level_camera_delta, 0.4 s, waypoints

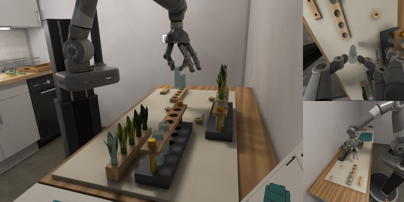R 119 161 1045, 0 100 1, 77 0 -64, 24, tips 0 -27 175, 30 99 175, 0 20 177, -30 98 175. Camera 380, -2 30 95, 100 5 0

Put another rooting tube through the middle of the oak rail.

R483482402500500500485t500511497i500496501m500484494r500496501
